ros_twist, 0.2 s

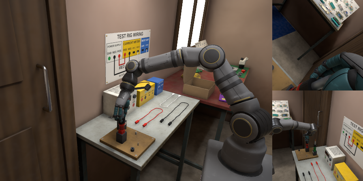R 531 36 135, 0 -1 -100, 12 99 0, 21, tips 12 22 104, 20 56 105, 5 56 105. Base. Camera 206 676 559, 36 -85 -38, -91 -40 5

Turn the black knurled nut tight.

twist: {linear: {x: -0.001, y: 0.000, z: 0.002}, angular: {x: 0.00, y: 0.00, z: -1.90}}
gripper: {position: 0.006}
thumb: {thumb_x: 0.001, thumb_y: 0.005, thumb_z: -0.002}
index: {index_x: 0.000, index_y: 0.000, index_z: 0.000}
middle: {middle_x: 0.000, middle_y: -0.007, middle_z: 0.000}
cmd_vel: {linear: {x: 0.000, y: 0.000}, angular: {z: 0.00}}
